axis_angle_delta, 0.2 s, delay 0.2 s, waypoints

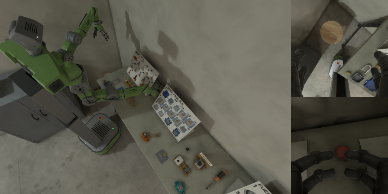R 616 -520 37, 57 -30 -77, -48 -88 0, 16, tips 18 -16 131, 18 16 131, -18 16 130, -18 -16 130. L 671 279 354, 1 1 -100, 31 -95 0, 126, tips 18 74 147, 18 -74 147, -18 -74 147, -18 74 147. Base. Camera -105 -870 1213, 43 32 -84, 59 -81 -1

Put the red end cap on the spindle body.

right position: 0.1 -0.1 -0.1; rotation: 0.14 0.31 -0.94 0.3; gripper: 1.9; thumb: 0.0 -0.3 0.0; index: 0.0 0.3 0.0; middle: 0.0 0.3 0.0; ring: 0.0 -0.3 0.0
left position: 0.0 0.1 -0.1; rotation: -0.77 0.64 0.01 0.1
base: 0.0 0.0 0.0
